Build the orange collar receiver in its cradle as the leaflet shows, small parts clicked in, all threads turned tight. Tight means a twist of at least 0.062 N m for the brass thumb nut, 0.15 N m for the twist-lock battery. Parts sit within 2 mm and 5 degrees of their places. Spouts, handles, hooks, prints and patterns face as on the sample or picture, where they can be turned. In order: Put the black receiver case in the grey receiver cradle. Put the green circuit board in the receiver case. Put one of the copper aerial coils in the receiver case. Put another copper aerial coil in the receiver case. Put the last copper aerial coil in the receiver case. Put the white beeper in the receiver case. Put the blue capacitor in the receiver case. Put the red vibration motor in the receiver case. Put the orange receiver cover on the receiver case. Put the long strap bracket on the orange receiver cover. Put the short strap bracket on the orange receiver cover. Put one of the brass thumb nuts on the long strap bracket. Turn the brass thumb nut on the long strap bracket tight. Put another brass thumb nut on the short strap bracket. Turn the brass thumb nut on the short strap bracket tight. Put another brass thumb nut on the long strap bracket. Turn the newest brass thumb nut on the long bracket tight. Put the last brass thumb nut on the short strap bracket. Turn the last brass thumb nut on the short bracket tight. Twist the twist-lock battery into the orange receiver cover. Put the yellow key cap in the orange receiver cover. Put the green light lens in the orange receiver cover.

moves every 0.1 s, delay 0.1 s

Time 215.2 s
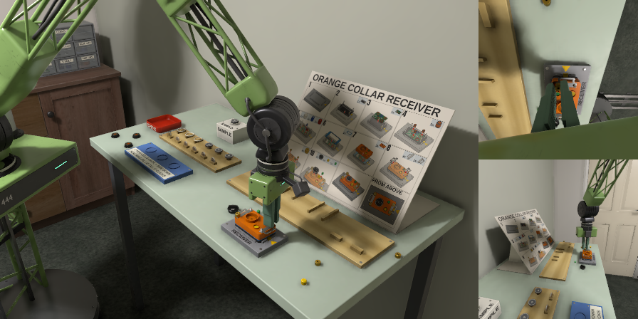C528 R515644435500600500437500422010e440496462

R500501500500540500500
R500501500500541500500
R500501500500541499500
R500501500500540499500
R499501500500540499500
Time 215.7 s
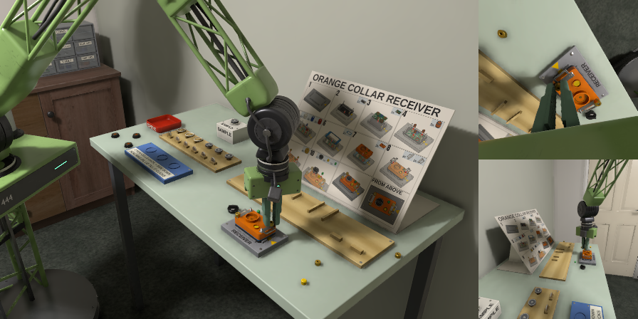C528 R515644435500600500401500484010e440496462

R500501500500540500500
R500501500500540500500
R500501500500541500500
R500501500500541499500
R500501500500540499500
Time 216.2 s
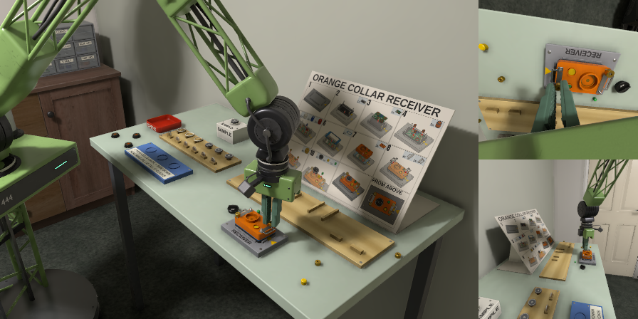C528 R515644435500600500417500556010e440496462

R500501500500540500500
R500501500500540500500
R500501500500540499500
R500501500500540499500
R500501500500540500500
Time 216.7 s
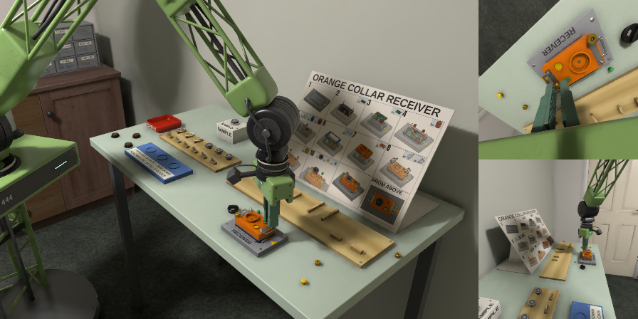C528 R515644435500600500476500597010e440496462

R500501500500540500500
R500501500500540500500
R499501500500540500500
R499501500500540500500
R500501500500540500500
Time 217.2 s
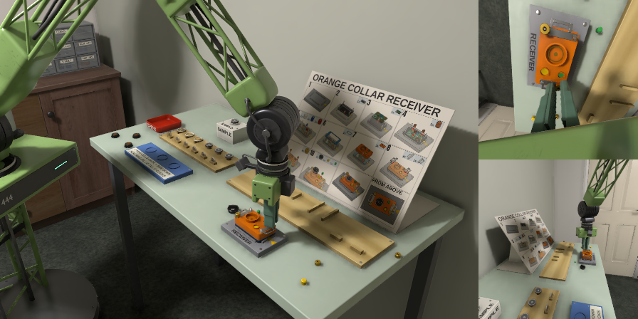C528 R515644435500600500548500588010e440496462

R500501500500540500500
R500501500500540500500
R500501500500540500500
R500501500500540500500
R500501500500540500500
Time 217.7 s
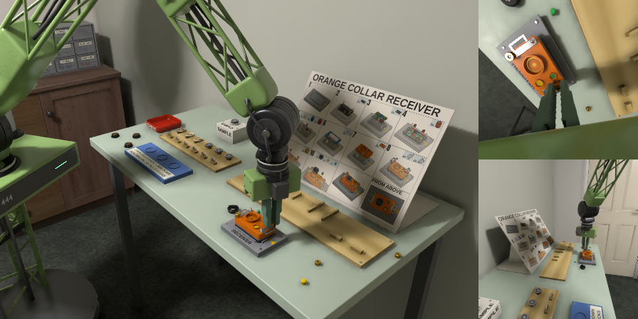C528 R515644435500600500595500532010e440496461

R500501500500540500500
R500501500500540500500
R500501500500540500500
R500501500500540500500
R500501500500540500500
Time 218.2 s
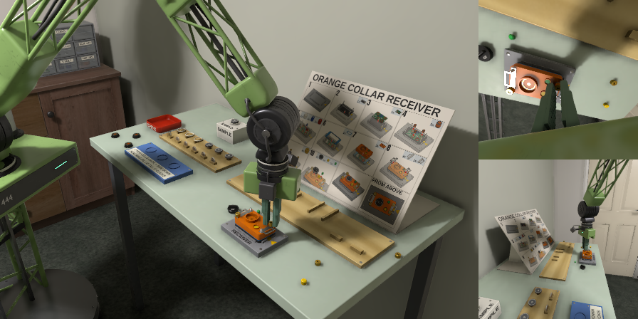C528 R515644435500600500591500459010e440496462

R500501500500540500500
R500501500500540500500
R500501500500540500500
R500501500500540500500
R500501500500540500500
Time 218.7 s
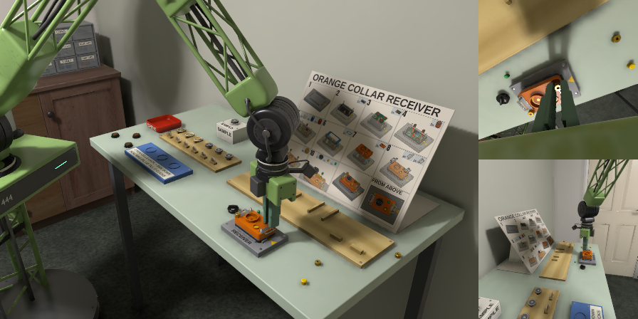C528 R515644435500600500540500408010e440496462

R500501500500540500500
R500501500500538500500
R500501500500524500500
hold
hold
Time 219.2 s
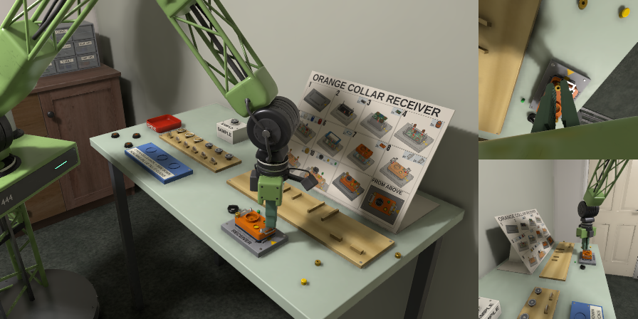C528 R515644435500600500483500402010e440496462

hold
R500500500500500500510
R500499500500498500506
R500498500500489500500
R500496500500478500500
R500496500500468500500
R500498500500462500500
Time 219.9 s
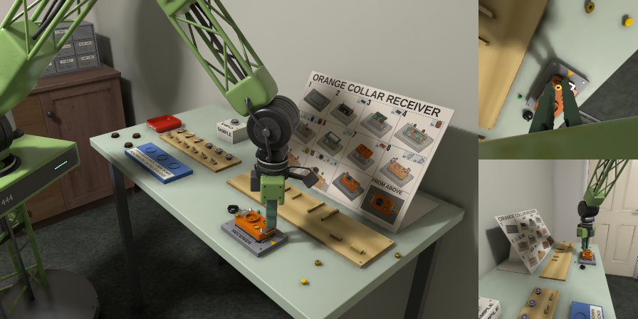C528 R515643435500600500499500400016e440496462

R500500500500460500500
R500501500500460500500
R500500500500459500500
R500500500500459500500
R500500500500459500500
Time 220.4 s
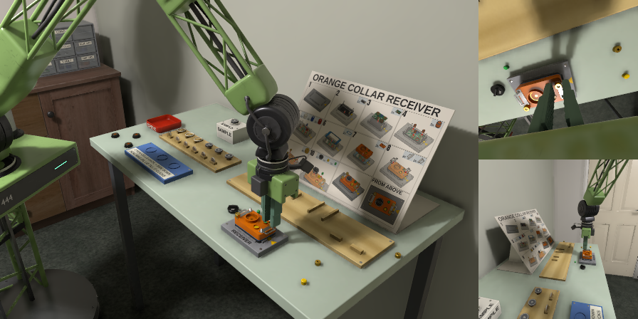C528 R515643435500600500566500425016e440495462

R500501500500459500500
R500500500500460500500
R500499500500460500500
R500500500500459500500
R500501500500459500500
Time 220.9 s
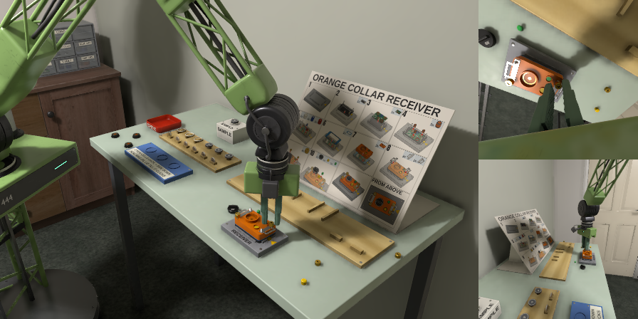C528 R515643435500600500600500491016e440495462

R500500500500459500500
R500500500500459500500
R500500500500460500500
R500500500500460500500
R500500500500459500500
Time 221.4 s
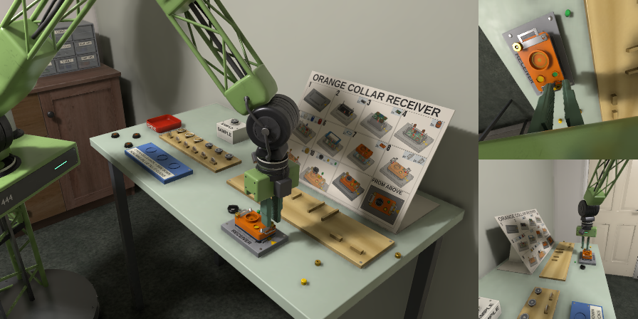C528 R515643435500600500578500563016e440495462

R500500500500459500500
R500500500500459500500
R500500500500459500500
R500500500499459500500
R500500500499460500500
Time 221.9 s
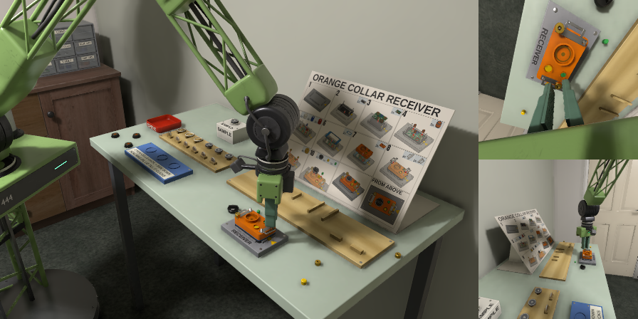C528 R515643435500600500513500599016e440495462

R500500501500460500500
R500500500500459500500
R500500500500459500500
R500500500500459500500
R500500500500459500500
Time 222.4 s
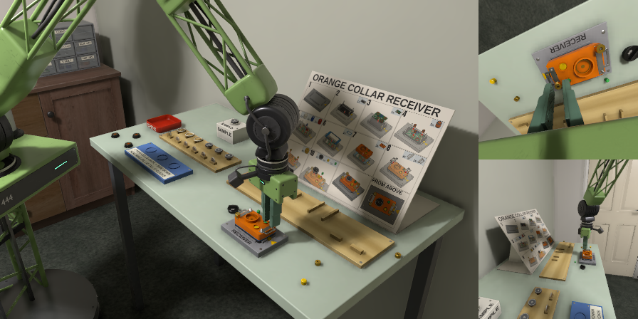C528 R515643435500600500441500581016e440495462

R500500500500459500500
R500500500500460500500
R500500500500460500500
R500500500500459500500
R500500500500459500500
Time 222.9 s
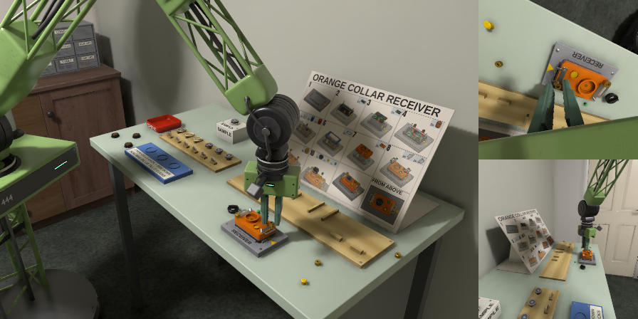C528 R515643435500600500402500518016e440495462

R500500500500459500500
R500500500500459500500
R500500500500460500500
R500501500500461500500
R500503500500465500500
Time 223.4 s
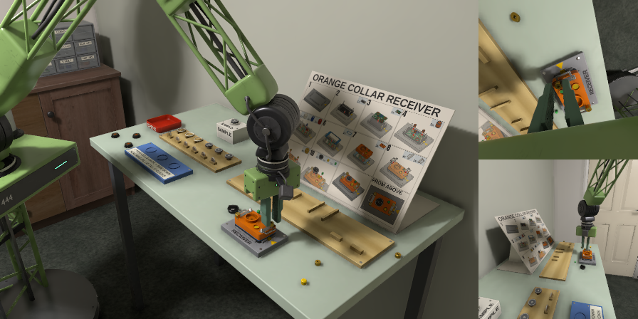C528 R515643435500600500417500445016e440496462

R500505500500472500500
R500505500500484500500
hold
hold
hold
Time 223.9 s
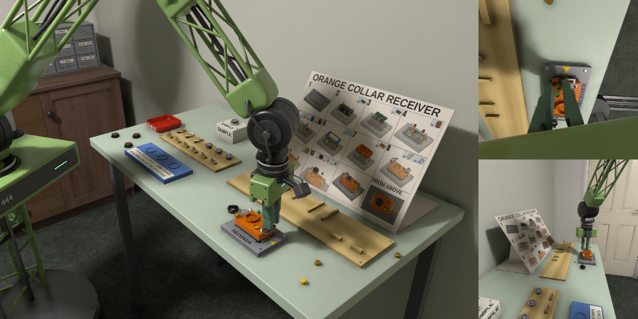C528 R515645435500600500446500416016e441496461

R500500500500500500484
hold
hold
hold
hold
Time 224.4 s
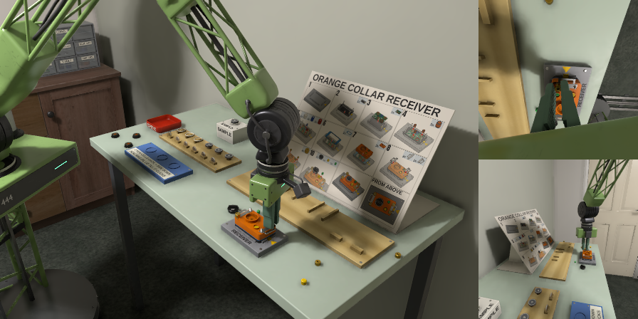C528 R515645435500600500446500416011e441497461

hold
R500499500500509500500
R500499500500524500500
R500500500500535500500
R500500500500539500500
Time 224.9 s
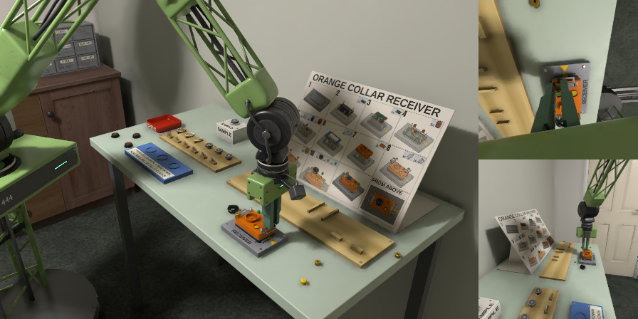C528 R515645435500600500428500431010e441496461

R500500500500539500500
R500500500500539500500
R500500500500540500500
R500500500500540500500
R500499500500539500500
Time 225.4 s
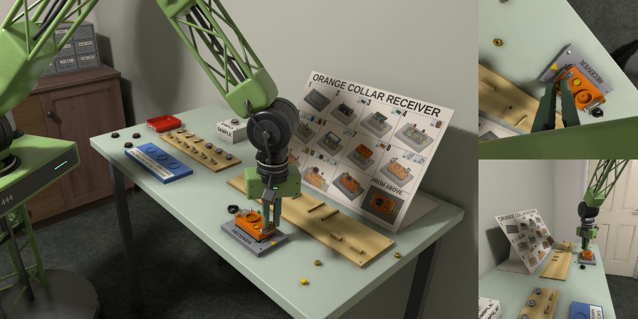C528 R515645435500600500400500498010e441496461

R500500500500539500500
R500500500500539500500
R500500500500539501500
R500500500500539500500
R499500500500540500500
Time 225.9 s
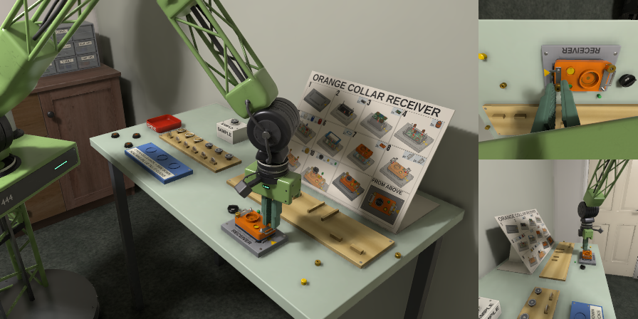C528 R515645435500600500424500565010e441496461

R499499500500540500500
R500500500500539501500
R500500500500539501500
R500500500500539500500
R500499500500539500500
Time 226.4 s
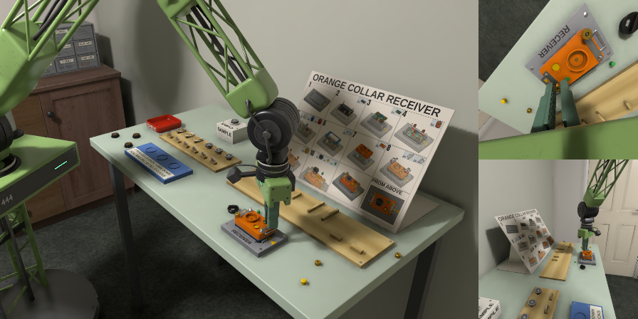C528 R515645435500600500487500599010e441497462

R499499500500539500500
R500500500500540500500
R500500500500540500500
R500500500501539500500
R499500500500539500500
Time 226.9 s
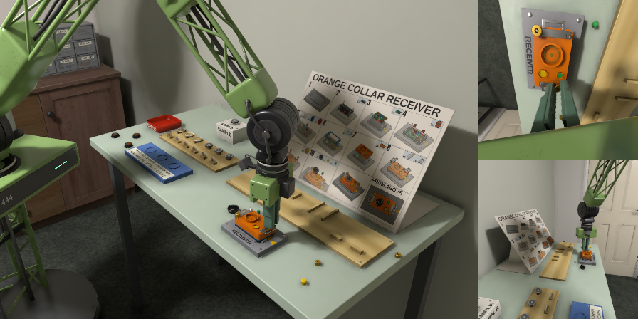C528 R515645435500600500557500582010e441496462

R499499500500539500500
R500500500500539500500
R500500500501539500500
R500500500501540501500
R500500500500540500500
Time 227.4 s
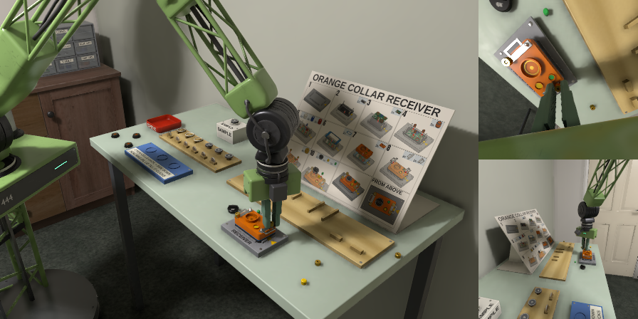C528 R515645435500600500597500522010e441496461

R500500501500539500500
R500499501500539500500
R500500500500539500500
R500500500500539500500
R500500500500539500500
